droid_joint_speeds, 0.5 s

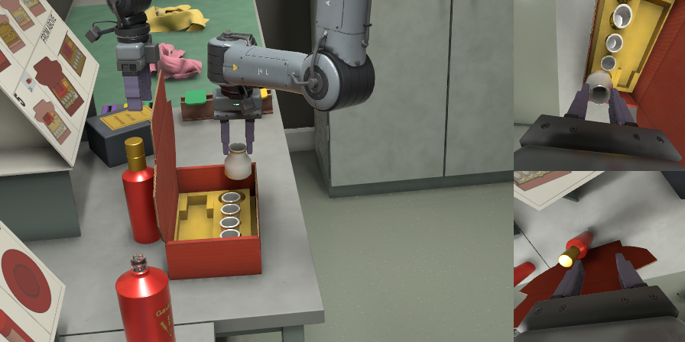R joints 64 13 -90 79 -73 -21 -23, 451 -1 270, 1 11 -99, -10 -99 -11, 59. L joints 1 12 -47 97 -51 -81 15, 260 12 162, 7 -2 -100, 99 10 6, 37. Torso joints 786. Base. Camera 109 1569 954, 6 -88 -48, -100 -4 -7

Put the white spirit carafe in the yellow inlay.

[0.11, -0.69, -0.23, -0.75, -0.05, 0.17, -0.51, 0.37, 0.27, -0.13, -0.19, -0.56, 0.18, 0.27, -0.13, 0.66, -0.002, 0.000, 0.000, 0.000]
